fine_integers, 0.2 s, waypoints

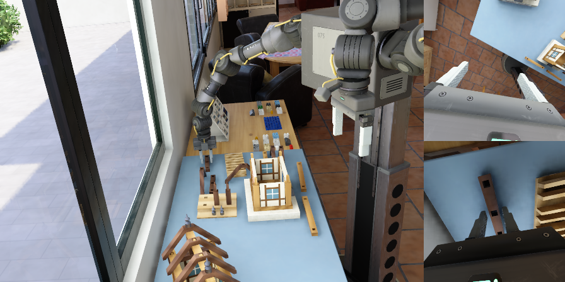R 368 -619 24, 0 1 -100, -90 43 0, 34. L 441 400 540, 0 0 -100, -26 -97 0, 110. Base. Camera 1094 1052 978, -38 -82 -42, -89 45 -10
36799,-61894,2435,-16810,26536,92,3418,44140,39970,53980,31116,-4086,-26,11000,0,0,0

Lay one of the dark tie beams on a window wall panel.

36799,-61894,1435,-16957,26454,39,3418,44241,39970,53918,31129,-3970,-68,11000,-50,0,2
